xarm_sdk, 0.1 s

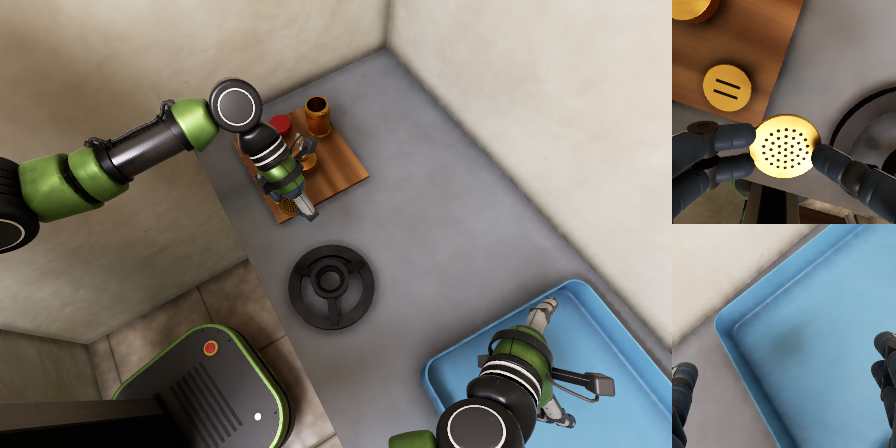R 655 -432 972, 57 -36 -74, -69 -69 -21, 126, tips 0 -75 146, 12 74 147, -12 74 147. L 556 42 892, 0 1 -100, 6 -100 -1, 36, tips 0 27 129, 12 -26 131, -12 -27 131. Base. Camera 428 -285 1522, 24 34 -91, 75 -66 -5
right.set_servo_cartesian([655.1, -431.7, 972.1, -164.5, -40.1, -55.3])
right.set_gripper_position(850)
right.move_thumb(0.0, -74.9, 145.6)
right.move_index(11.5, 73.6, 146.7)
right.move_middle(-11.5, 73.6, 146.7)
left.set_servo_cartesian([555.8, 41.6, 891.8, -179.6, 0.0, 3.6])
left.set_gripper_position(243)
left.move_thumb(0.0, 26.7, 129.3)
left.move_index(11.5, -26.5, 130.6)
left.move_middle(-11.5, -26.6, 130.5)
base.move(0.0, 0.0, 0.0)

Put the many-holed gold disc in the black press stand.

left.set_servo_cartesian([539.1, -30.7, 906.0, -180.0, 0.4, -2.4])
left.set_gripper_position(144)
left.move_thumb(0.0, 22.9, 128.0)
left.move_index(11.5, -23.6, 129.8)
left.move_middle(-11.5, -23.6, 129.8)
base.move(0.1, 0.0, 0.0)
